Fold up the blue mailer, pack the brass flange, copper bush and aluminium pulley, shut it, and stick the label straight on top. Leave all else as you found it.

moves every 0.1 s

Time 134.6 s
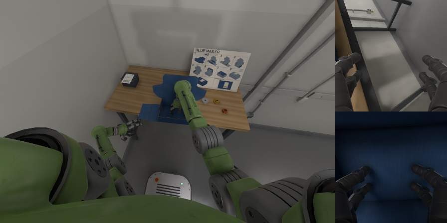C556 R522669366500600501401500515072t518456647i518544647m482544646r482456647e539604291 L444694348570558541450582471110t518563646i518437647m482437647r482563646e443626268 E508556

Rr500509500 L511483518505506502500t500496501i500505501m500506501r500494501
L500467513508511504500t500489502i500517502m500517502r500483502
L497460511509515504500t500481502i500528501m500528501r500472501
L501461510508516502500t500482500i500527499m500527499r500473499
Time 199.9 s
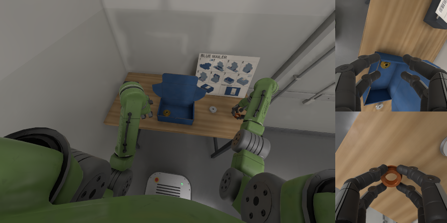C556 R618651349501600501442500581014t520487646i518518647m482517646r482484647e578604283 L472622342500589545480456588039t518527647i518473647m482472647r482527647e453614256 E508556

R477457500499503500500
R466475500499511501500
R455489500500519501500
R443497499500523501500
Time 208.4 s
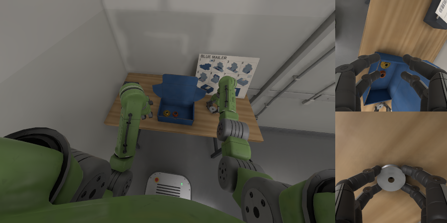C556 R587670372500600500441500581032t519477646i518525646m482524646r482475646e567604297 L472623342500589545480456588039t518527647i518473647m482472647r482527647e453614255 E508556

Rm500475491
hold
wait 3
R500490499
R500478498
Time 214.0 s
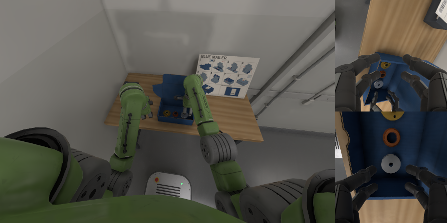C556 R534650359502600508504491600049t518468647i518533647m482533647r482467646e544597278 L472623342500589545480456587039t518527647i518473647m482472647r482527647e454614255 E508556

R513478483504456490500t500505500i500495500m500495500r500505500 L500500499
R518483478504450488500i500495500m500495500r500505500
R520486474504448488500t500503499i500495499m500495499r500505499
R521486472503448488500t500509498i500487497m500487497r500512497 L500499498
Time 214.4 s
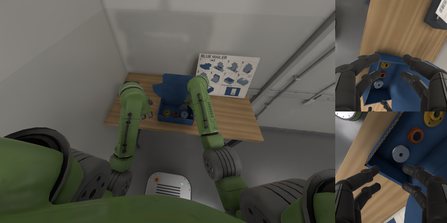C556 R540642351508598519439490579038t518473646i518527647m482528647r482472646e546602266 L472623342500589545480456588039t518527647i518473647m482472647r482527647e454613255 E508556

R521485473503449488500t500500501i500499500m500499500r500501500
R519484476502450485500t500498501i500503501
R517484478500450482500
R516483479499451480500 L499500499
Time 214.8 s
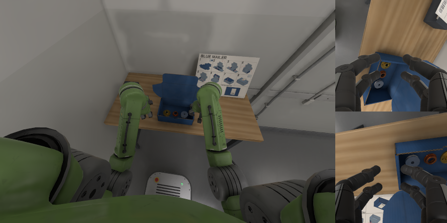C556 R548635342511595529402505518036t518474647i518526647m482526646r482474646e549607254 L472623342500589545480456588039t518527647i518473647m482472647r482527647e454613255 E508556

R516482479499451479500i500501500
R516482479499451479500
R516482479499451479500 L500499499501500499500
R516481479499451479500
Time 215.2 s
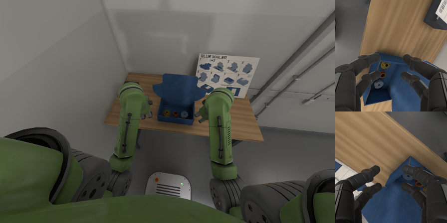C556 R554629334514592537414530458037t518473647i518527647m482526646r482474646e550612245 L472623342500589545480456588039t518527647i518473647m482472647r482527647e454614255 E508556

R515482481500455481500
R509489488500472488500
hold
R500499500499498499500
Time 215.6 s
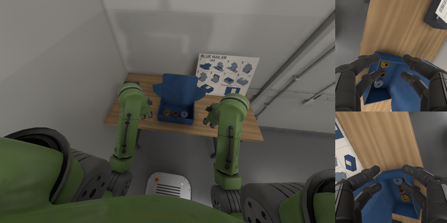C556 R558623329513589544455545423037t518473647i518527647m482526646r482474646e551615241 L472623342501589546480455587039t518527647i518473647m482472647r482527647e453614255 E508556

Re499514512
Re500514511
hold
L500499498
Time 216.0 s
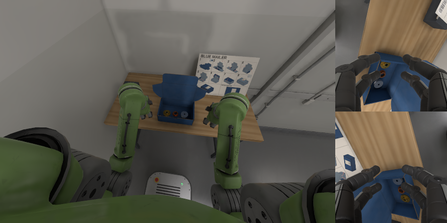C556 R558623329513589543455544422037t518473647i518527647m482526646r482474646e551614241 L472623342501589546480455587039t518527647i518473647m482472647r482527647e453614255 E508556

R499495512498499501500t500501500i500499500e500498519 L503494511498502499500t500497499i500504499m500505499r500496499e505497519
R498486535495495504500 L507485534494505497500t500494499i500509498m500510498r500491498
R498479555493492507500e504473567 L510479553491508496500t500498499i500503499m500504499r500497499e513476571
R499479562492491509500 L512479560489509495500t500501501i500498501m500497501r500502501
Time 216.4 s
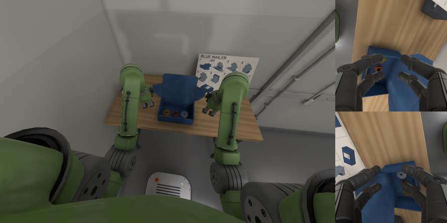C556 R558617345503593537459535416036t518474647i518526647m482526646r482474646e552608258 L476617357508593536486465593030t518524646i518478645m482479646r482522645e457608272 E508556

R499481561491491509500 L512481561489510494500m500495501
R498484554491490509500 L511484554489510494500
R498486547492490509500 L509486546490510494500
R498489540492490509500 L508489538490510493500r500501500
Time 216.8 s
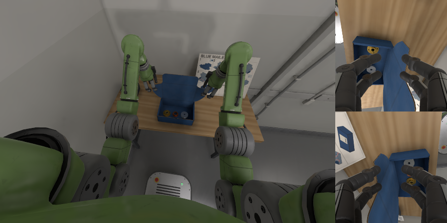C556 R557612366487597522468516407036t518474647i518526647m482526646r482474646e556590282 L480612378519597517498484599035t518526647i518474647m482474647r482525647e459591297 E508556

R499493534492490509500 L507492532490510493500
R499496526492490510500 L504496526490510493500
R500498518493491509500t500503500i500497500m500497500r500502500 L503498518490509494500t500496500i500503500m500503500r500497500
R500501509495494506500t500505500i500495500m500495500r500504500 L502502508494507496500t500497499i500504499m500504499r500496499
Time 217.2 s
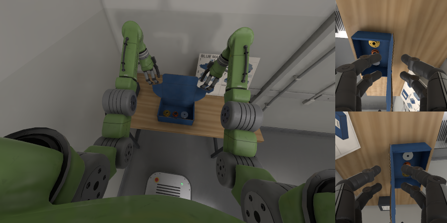C556 R556610376472596506480501402033t518476647i518525647m482525646r482474646e561577298 L483610387529596497511500599032t518524647i518476647m482475647r482525647e458576314 E508556

R500506502498496502500 L501505501498504499500t500491497i500513496m500513496r500487496
R500514496501498499500t500501500i500499500m500499500r500501500 L500514496501501501500t500499500i500501500m500501500r500499500
R499523494503500497500t500505498i500493498m500494498r500506498 L500522495503500502500t500494499i500508498m500508498r500492498
R498531494503501496500t500501500i500499500m500499500r500502500e498520497 L500532494504500503500t500502501i500496502m500497502r500503502e503528491
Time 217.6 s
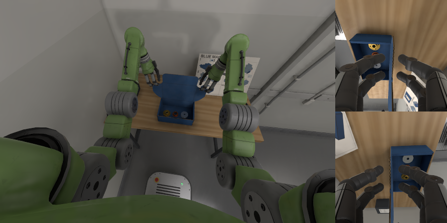C556 R556616376473596506483501402025t518479646i518521646m482521646r482478646e561581299 L483616387528596497513499599022t518519646i518482645m482481645r482519645e459580315 E508556

R498533495502500496500t500502500i500498500m500498500e495529493 L500533494503500503500t500500501i500500501m500500501r500500501e502515494
R499522496t500503501i500497501m500497501r500502501 L499522496502500502500t500498501i500501502m500502502r500498502
Rr500503501 Li500504501
Rt500505500i500496500m500496500r500504500 L500499499t500495500i500505500m500505500r500495500
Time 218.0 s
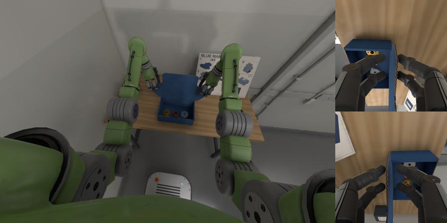C556 R556624375477597508483504402017t518484647i518517647m482517646r482481647e559587297 L483624386525597500513496599017t518517647i518484647m482484647r482516647e459585311 E508556

Rt500505500i500495500m500495500r500505500 Lt500495500i500506500m500506500r500494500
Rt500505500i500495500m500495500r500505500 Lt500495500i500506500m500506500r500494500
Rt500505500i500495500m500496500r500505500 Lt500495500i500505500m500505500r500494500
Rt500505500i500495500m500495500r500505500 L500499498t500495500i500506500m500506500r500494500
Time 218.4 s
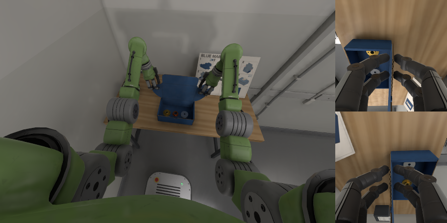C556 R556624375477597508483504402005t518490647i518511647m482512646r482487647e559587297 L483625386525597500513496599005t518511647i518490647m482490647r482510647e459585311 E508556

R500500499t500505500i500495500m500495500r500505500 Lt500495500i500506500m500506500r500493500
Rt500505500i500495500m500495500r500505500 Lt500495500r500495499
Rt500500499i500499500m500495500r500505500 Lt500496498i500506497m500507497r500493496
Rt500499500m500500499r500505500 Lt500490494i500516491m500516491r500483491
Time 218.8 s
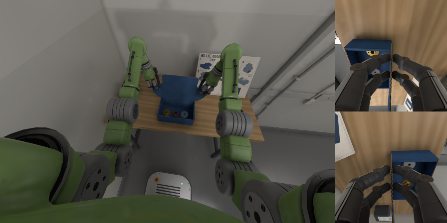C556 R556625375477597508483504402001t518492647i518509647m482509647r482492647e559587297 L483624386525597500513496599000t518508647i518493647m482493647r482508647e459585311 E508556

Rt500505498i500494497m500495498r500504498 Lt500484490i500524485m500525485r500474485
Rt500513495i500484493m500486493r500513493 Lt500482490i500525485m500525484r500473484
Rt500519491i500475487m500476488r500521488 Lt500483491i500524486m500525485
Rt500519490i500473485m500474485r500523486
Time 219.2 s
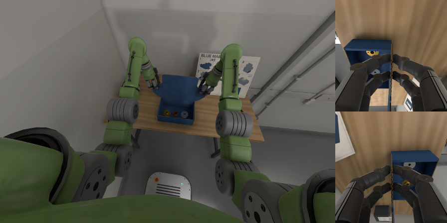C556 R556625375477597508483504402000t518494647i518507646m482507646r482494646e559587297 L483625386525597500513496599000t518507646i518494646m482494646r482507647e459585311 E508556

Rm500475486
Rr500523487
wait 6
L500498499
hold
hold
L500499499
hold
R500499498500502500500 L500498498500498500500
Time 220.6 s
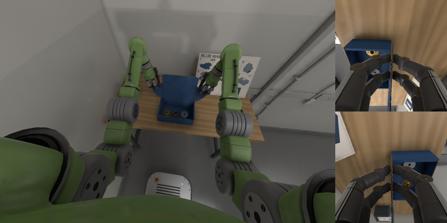C556 R556625375477597508482504402000t518494646i518507646m482507646r482494646e559587297 L483625386525597500513496599000t518507646i518494646m482494646r482507647e459585311 E508556

R499499496498513500500 L501498496498487501500
R497499494497525500500 L501499494497475502500
R496499493496531499500 L502499492496469501500
R495499493496532499500 L503498491496468501500
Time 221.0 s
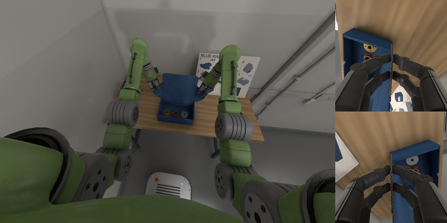C556 R555625373481598511449500414000t518494647i518507646m482507646r482494645e558588294 L483625384522597504478501597000t518508646i518494646m482494646r482507646e460585308 E508556

R493499492496532499500 L504499491496468502500
R492500492497533499500 L505499490498468502500
R491500491499533498500 L507499489499468502500
R490500491499532498500 L508499488499468502500
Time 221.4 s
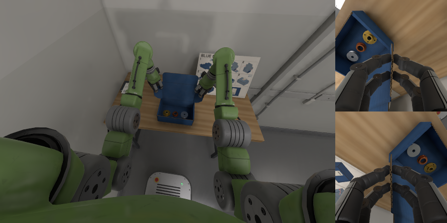C556 R552625371489598515415499447000t518494647i518507646m482507646r482494645e554588288 L485624381516598511436502577000t518508646i518494646m482494646r482507646e461585302 E508556

R490500492499532499500 L508500490500467502500
R489500494500532499500 L509500492500467502500
R489501495500533499500 L510500492500468501500
R489501495500533499500 L510501493500468500500
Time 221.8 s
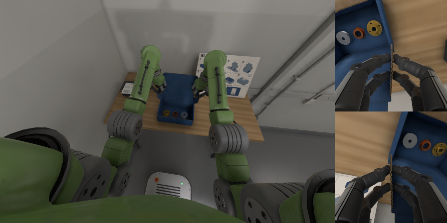C556 R548625369498598519400500492000t518494647i518507646m482507646r482494645e550588284 L489624378508598517408500539000t518507646i518494646m482494646r482507646e464585296 E508556

R488502497500532500500 L510501494500468500500
R489503497502530500500 L509502493501470500500
R491506491508520500500 L505506489507480498500
R494510484514509499500e497513483 L501509483514491497500e497562477
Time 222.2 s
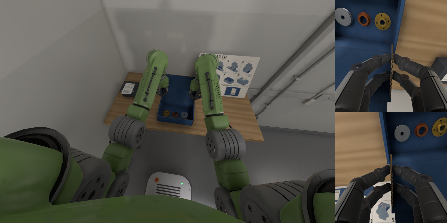C556 R544625367506596526404499527000t518494647i518507646m482507646r482494645e547589279 L492625375502597526400501505000t518507646i518494646m482494646r482506646e466587291 E508556

R496512480517502498500 L498511479517498497500r500475486
R497515480518499497500e501528472 L497514478519500497500e490563461
R497517480518499497500 L496515479519501497500
R498517483518499497500 L497515483517501498500
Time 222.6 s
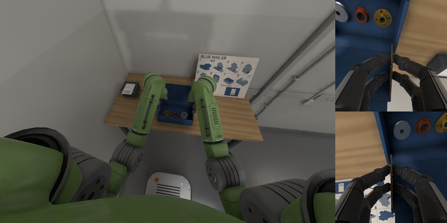C556 R543631361510586550404496527000t518494647i518507646m482507646r482494645e547603261 L491631369506586551400505505000t518507646i518494646m482494646r482507646e462613277 E508556

R499519484518498497500 L497517485517501499500
R499519486517498496500 L498517486518502499500
R499521487517498496500 L497519487518502499500
R499522488517498496500 L497519488518502499500
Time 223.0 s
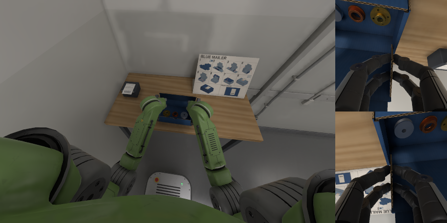C556 R542636355513569571403494523000t518494647i518507646m482507646r482494645e550613242 L490637363509569571400505508000t518507646i518494646m482494646r482507646e455624258 E508556

R500523489517498496500 L498520489517502499500
R500522491516498496500 L498519491516502499500
R500516494510499497500t500519489m500476487r500521488 L499513495511501499500
hold
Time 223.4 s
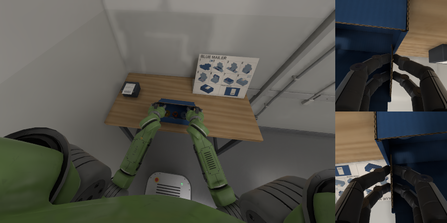C556 R542641352515554583402495521000t518494647i518507646m482507646r482494645e554619228 L489642360512554583401505510000t518508646i518494646m482494646r482507646e448629243 E508556

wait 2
Rt500522487i500470482m500473484r500525485 Lt500487493i500518490m500519490r500481490
Rt500524485i500467479m500469481r500529482 Lt500495498i500506497m500507497r500493497
Rt500525485i500467478m500469480 Lt500501500i500499500m500499500r500501500
Ri500466478m500468480 Lt500501500i500499500m500499500r500501500
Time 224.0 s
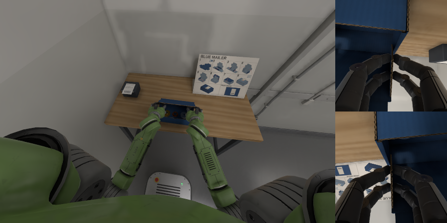C556 R542641352515554583402495521000t518495646i518507646m482507646r482494645e554619227 L489642360512554584401505511000t518509647i518493646m482493646r482508646e447629243 E508556

Lt500501500i500498500m500499500r500501500
Lt500501500i500498500m500498500r500502500
Lt500505500i500493500m500494500r500506500
Lt500512499i500488500m500487500r500513499
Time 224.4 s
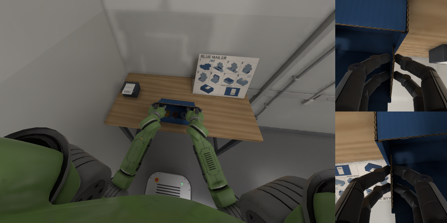C556 R542642352515554583402495521000t518494646i518507646m482507646r482494645e554619227 L489642360512554583401505511006t518513647i518490646m482490646r482511647e447629243 E508556

Lt501519499i500483500m500484500r500516500
Li500485500m500486500r500514500
L500500500t500506500
Lr500503500
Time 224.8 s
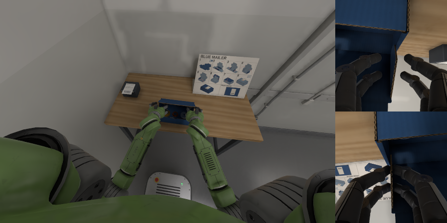C556 R542642352515554583402495521000t518494646i518507646m482507646r482494645e554619227 L489642360512554583401505511041t519530646i518474646m482474646r482527646e447629243 E508556

Lr500501500
Lt500499500
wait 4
L500499499
L499493489
L497486479
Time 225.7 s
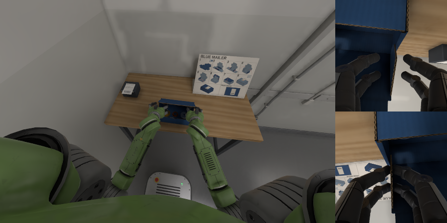C556 R542642352515554583402495521000t518494646i518507646m482507646r482494645e554619227 L489641358512554583401505511041t518528646i518472646m482473646r482528646e446628241 E508556

L493482473
L489479473500502502500t500498500i500502500m500502500r500498500e488494480
L491472479501511514500i500504500m500504500r500496500
L494466486502520527500t500490498i500515496m500515496r500484496
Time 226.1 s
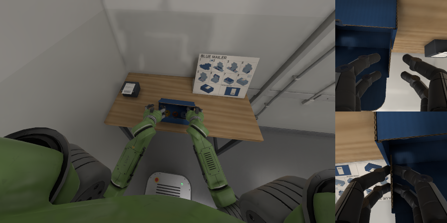C556 R542641352515553583402495521000t518494646i518507646m482507646r482494645e554619227 L485631348513554583401497517038t518527646i518473646m482474646r482526646e442625234 E508556

L498464491502525534500t500500501i500501500m500501500r500499500
L499467493502526535500t500492498i500511497m500510497r500489497
L501470495502526535500t500503501i500494502m500493502r500507502
L503475495502525535500
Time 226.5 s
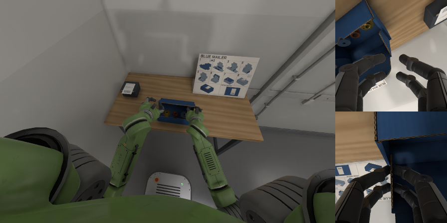C556 R542641352515553583402495521000t518494646i518507646m482507646r482494645e554619227 L484617344515558580427452549023t518521645i518482644m482482644r482518645e444622237 E508556

Rt501525484i500466477m500469481 L505478496503526535500m500493502
L506483497502526534500
L508488497502526534500r500501500
L512491496502524533500t500498500i500502500m500501500r500498500
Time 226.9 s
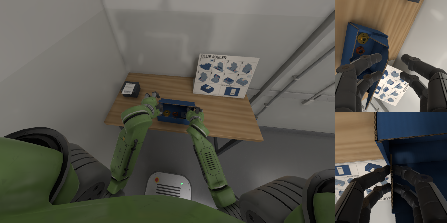C556 R542641352515553583402495521000t519495646i518507646m482507646r482494645e554619227 L487610342514562577481426564034t518525646i518475646m482475646r482525647e447619244 E508556

L527496494500518524500t500496499i500506499m500506499r500494499
L542500494498510513500t500498500i500502500m500502500r500498500
L543508502498504505500t500497499i500504499m500504499r500496499
Rt500520489i500473484m500476487r500522488 L535515512t500491497i500512496m500512496r500487496
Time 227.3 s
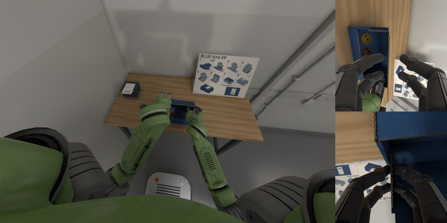C556 R542641352515553583402495521000t519495646i518507646m482507646r482494645e554619227 L501610340512566574511425565027t518522646i518479646m482479646r482521646e452617252 E508556

Rt500507497i500490496m500491497r500508497 L521520519499500500500t500497501i500502501m500502501r500498501
Rt500499500i500501500m500500501r500499500 L509521520t500496499i500507498m500507498r500493498
Rt500499500i500501500m500501500r500499500 L502514514t500503502i500497502m500497502r500503502
Rt500499499i500502499m500501499r500499499 Lt500497501i500502501m500502501r500498501
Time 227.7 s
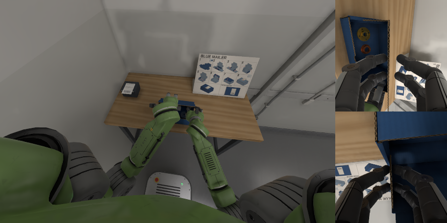C556 R542641352515554583402495521001t518492647i518508647m482509647r482492646e554619227 L507617347512567573512426566015t518517645i518486645m482486645r482514645e455619256 E508556

Rt500499499i500502500m500501499r500498500 Lt500498501r500499502
Rt500494499i500506500m500505499r500494500 Lt500496501i500503501m500503501r500497501
Rt500488499i500511500m500513500r500487501 Lt500495500i500504500m500504500r500495500e504512504
Rt500481499i500515500m500517501r500483501 Lt500495500i500504500m500504500r500499500
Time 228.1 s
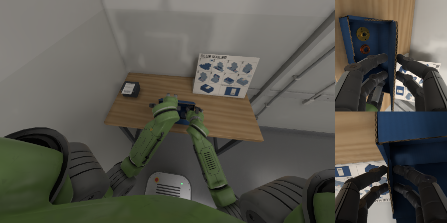C556 R542642352515555582402495521013t518485646i518514646m482514646r482487646e554619227 L507617347512567573511426566011t518514647i518487647m482487646r482513647e456620256 E508556

Rt500481500i500517500m500518501r500481501 Lt500494500i500505500m500505500
Rt500484500i500518500m500518500r500481500 Lt500500499i500504500m500504500
Rt500486501i500519500m500518500r500481500 Lt500501499i500505500m500505500
Rt500485501i500519500m500519500r500481500 Li500505500m500505500r500501500
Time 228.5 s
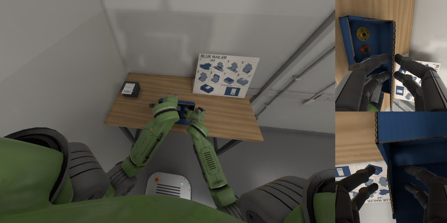C556 R542642352515555582402495521055t518463646i518535647m482536646r482464646e554619227 L507618347512567573511426566004t518512646i518492646m482492646r482513647e456620256 E508556

Rt500483500i500519500m500519500r500481500 Lt500493498i500507497m500507497r500491497
Rt500488500m500512500r500488500 Lt500484493i500518489m500518489r500478489
Lt500476488i500528481m500528481r500468481
Lt500477487i500529480m500529480r500469481
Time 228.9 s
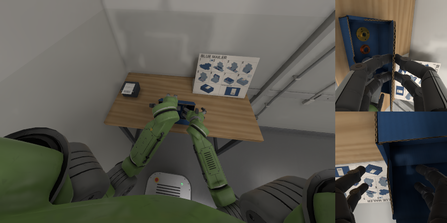C556 R542642352515555582402495521090t518447647i518553647m482553647r482447647e554619227 L507618347512567573511426566000t518509646i518496645m482496645r482509645e456620256 E508556

hold
Lr500471482
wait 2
R500498497
R498492488
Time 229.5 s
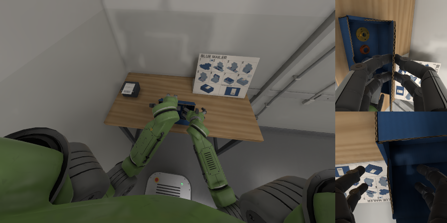C556 R542642351515555582402495521091t518446647i518553647m482553647r482446647e554619227 L507618347512567573511426566000t518509645i518496645m482496645r482509645e456620256 E508556

R496486478
R499481472
R507480470499501500500
R533483476492507497500 Le502505502
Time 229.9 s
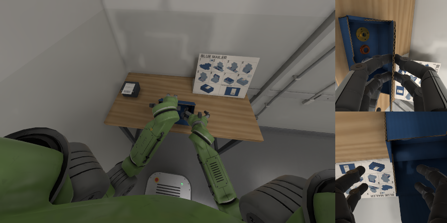C556 R544634340516556581403496522091t518446647i518553647m482553647r482446647e558616218 L507618347512567573511426566000t518509645i518496645m482496645r482509645e456620256 E508556

R555486487484512494500
R549485506477507495500
R531482524473498498500
R519480535471490501500
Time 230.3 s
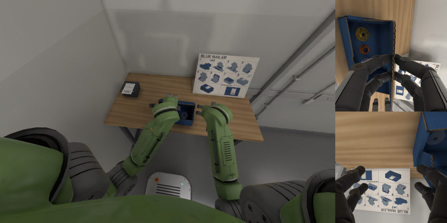C556 R561629344523578558404509525091t518446647i518553647m482553647r482446647e551610232 L507617347512567573511426566000t518509645i518496645m482496645r482509645e457622257 E508556

R516481539471486504500
R508486544475483507500
R498492548480480511500
R485496548483480514500
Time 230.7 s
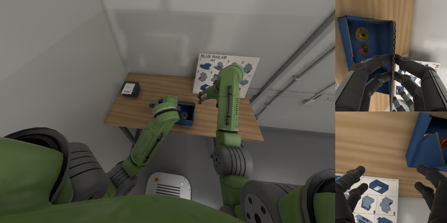C556 R562625362500595531400501497091t518446647i518553647m482553647r482446647e554599269 L507617347512567573511426566000t518509645i518496645m482496645r482509645e456621257 E508556

R473498544485481515500
R464500540486482515500
R451503535490486516500
R438507531494491518500
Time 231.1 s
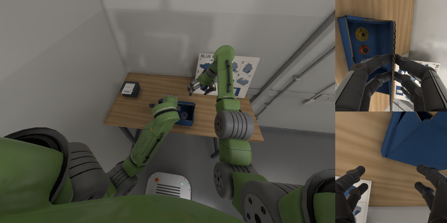C556 R545626377473596509406476476091t518446647i518553647m482553647r482446647e556583294 L507617347512567573511426566000t518509645i518496645m482496645r482509645e456621256 E508556

R429513528496494519500
R425518528496494519500
R434522524497495519500
R448525518497496519500 Lt500477487m500528482r500471483
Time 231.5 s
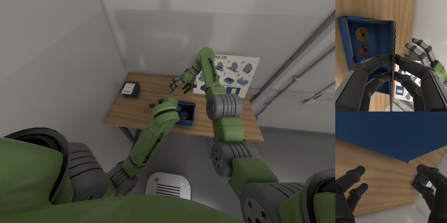C556 R517633388448585499418450471091t518446647i518553647m482553647r482446647e551578310 L507617347512567573511426566000t518509645i518496645m482496645r482509645e457621256 E508556

R469530505499500513500
R485533492501505505500
R494531486502507499500
R496523487502506498500
